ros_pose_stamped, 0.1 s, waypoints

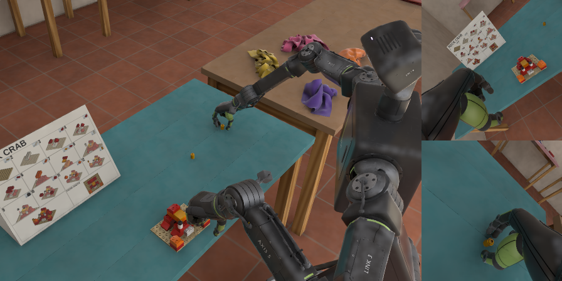R 533 -487 21, 0 0 -100, 95 -30 0, 32, tips 15 23 124, 24 71 125, 6 70 125, -10 40 66, -21 39 59. L 400 288 335, 0 -1 -100, -88 47 0, 25, tips 14 -19 124, 15 -75 125, 6 -43 74, -10 -40 66, -21 -39 60. Base. Camera 257 917 1164, 17 -74 -65, -97 -26 4
right_pose: {position: {x: 0.5331, y: -0.4871, z: 0.0213}, orientation: {x: -0.807, y: -0.591, z: -0.001, w: 0.001}}
right_gripper: {position: 0.0322}
right_thumb: {thumb_x: 0.0152, thumb_y: 0.0232, thumb_z: 0.1243}
right_index: {index_x: 0.0236, index_y: 0.0705, index_z: 0.1254}
right_middle: {middle_x: 0.0062, middle_y: 0.0704, middle_z: 0.1254}
right_ring: {ring_x: -0.0098, ring_y: 0.0401, ring_z: 0.0658}
right_little: {little_x: -0.0213, little_y: 0.0393, little_z: 0.0594}
left_pose: {position: {x: 0.4001, y: 0.2876, z: 0.3352}, orientation: {x: 0.516, y: -0.857, z: 0.003, w: 0.002}}
left_gripper: {position: 0.0253}
left_thumb: {thumb_x: 0.0144, thumb_y: -0.0189, thumb_z: 0.1242}
left_index: {index_x: 0.0148, index_y: -0.0749, index_z: 0.1252}
left_middle: {middle_x: 0.0060, middle_y: -0.0435, middle_z: 0.0740}
left_ring: {ring_x: -0.0096, ring_y: -0.0405, ring_z: 0.0656}
left_little: {little_x: -0.0213, little_y: -0.0391, little_z: 0.0596}
base: {forward: 0.0000, left: 0.0000, turn_left: 0.000}

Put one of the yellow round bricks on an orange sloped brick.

right_pose: {position: {x: 0.5331, y: -0.4874, z: 0.0214}, orientation: {x: -0.808, y: -0.589, z: -0.001, w: 0.002}}
right_gripper: {position: 0.0264}
right_thumb: {thumb_x: 0.0152, thumb_y: 0.0282, thumb_z: 0.1243}
right_index: {index_x: 0.0236, index_y: 0.0655, index_z: 0.1254}
right_middle: {middle_x: 0.0062, middle_y: 0.0654, middle_z: 0.1254}
right_ring: {ring_x: -0.0099, ring_y: 0.0408, ring_z: 0.0658}
right_little: {little_x: -0.0207, little_y: 0.0394, little_z: 0.0593}
left_pose: {position: {x: 0.4001, y: 0.2878, z: 0.3351}, orientation: {x: 0.516, y: -0.857, z: 0.003, w: 0.002}}
left_gripper: {position: 0.0250}
left_thumb: {thumb_x: 0.0145, thumb_y: -0.0191, thumb_z: 0.1243}
left_index: {index_x: 0.0147, index_y: -0.0745, index_z: 0.1251}
left_middle: {middle_x: 0.0058, middle_y: -0.0440, middle_z: 0.0735}
left_ring: {ring_x: -0.0096, ring_y: -0.0404, ring_z: 0.0656}
left_little: {little_x: -0.0212, little_y: -0.0391, little_z: 0.0589}
base: {forward: 0.0002, left: 0.0000, turn_left: 0.000}
